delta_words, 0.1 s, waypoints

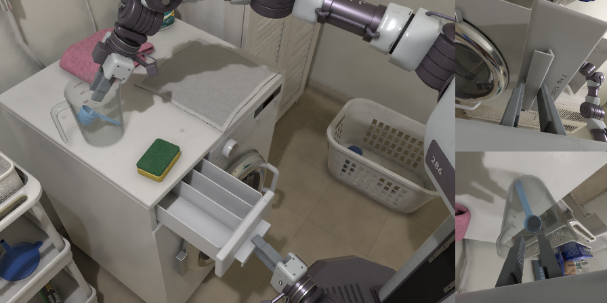R -270 633 676, -53 83 -18, 32 0 -95, 24. L 103 846 433, -66 0 75, 0 -100 0, 24. Camera 860, 4 77 64, 100 -5 0

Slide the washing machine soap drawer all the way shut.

R right 17 up 48 away 5 tipaway 0 L left 34 down 1 away 23 tipaway 0 close 23
